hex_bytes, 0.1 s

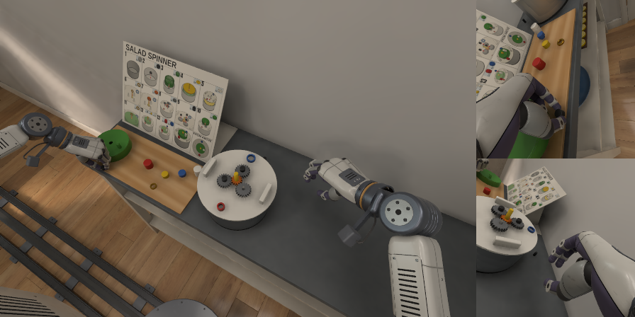R 177 555 289, -18 94 30, -48 -35 81, 27, tips 15 26 124, 24 68 126, 6 68 125, -9 40 66, -21 39 60. L -480 727 458, 0 100 0, -100 0 -2, 3, tips 15 -33 124, 16 -58 125, 6 -44 69, -9 -40 61, -21 -40 56. Base. Camera 753, -2 83 55, 100 2 0

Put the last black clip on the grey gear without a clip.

800800800800800800B9E8008008008008008008008008008008008008008008008247797818008007D6FFF8008008008008008008008008008008008008007FF7F4800800800
